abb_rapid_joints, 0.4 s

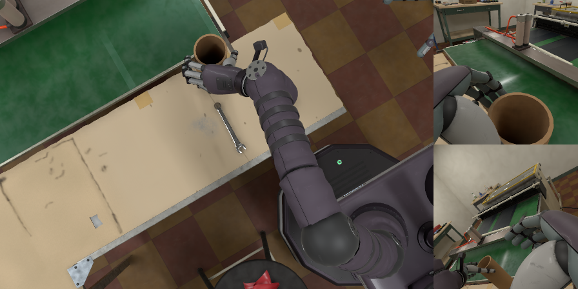R joints -44 -15 -30 118 47 29 0, 484 -65 475, 3 95 -31, 100 -4 0, 114, tips 15 -24 137, 21 109 141, 4 109 141, -13 110 136, -28 111 118. L joints 10 20 14 101 89 -43 -42, 684 289 250, 58 -16 -80, -35 -94 -7, 106, tips 15 18 140, 21 -103 141, 4 -102 140, -12 -103 136, -28 -106 121. Torso joints 524. Camera 396 454 1420, 7 -5 -100, -50 -86 1
T_ROB_R: MoveAbsJ [-44.2,-15.3,-29.8,117.5,46.6,29.0,-0.4], vmax, fine, tool0;
T_ROB_R: g_MoveTo 114.2;
T_ROB_R: Set_thumb [15.1,-24.4,137.4];
T_ROB_R: Set_index [21.1,109.2,140.6];
T_ROB_R: Set_middle [3.9,109.5,140.5];
T_ROB_R: Set_ring [-12.6,110.0,135.9];
T_ROB_R: Set_little [-28.1,111.1,118.2];
T_ROB_L: MoveAbsJ [10.3,19.8,13.6,100.6,89.0,-42.6,-41.7], vmax, fine, tool0;
T_ROB_L: g_MoveTo 105.7;
T_ROB_L: Set_thumb [15.2,18.1,139.7];
T_ROB_L: Set_index [20.9,-102.7,140.5];
T_ROB_L: Set_middle [4.0,-102.5,140.5];
T_ROB_L: Set_ring [-12.4,-103.4,135.9];
T_ROB_L: Set_little [-27.9,-105.8,120.8];
Set_torso [523.9];

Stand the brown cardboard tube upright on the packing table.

T_ROB_R: MoveAbsJ [-44.2,-15.3,-29.8,117.5,46.6,29.1,-0.4], vmax, fine, tool0;
T_ROB_L: MoveAbsJ [9.6,23.7,13.1,98.7,86.1,-42.9,-38.7], vmax, fine, tool0;
T_ROB_L: g_MoveTo 105.4;
T_ROB_L: Set_thumb [15.2,18.3,139.9];
T_ROB_L: Set_index [21.0,-102.5,140.6];
T_ROB_L: Set_middle [4.0,-102.2,140.5];
T_ROB_L: Set_ring [-12.5,-103.2,135.9];
T_ROB_L: Set_little [-28.0,-105.8,120.8];
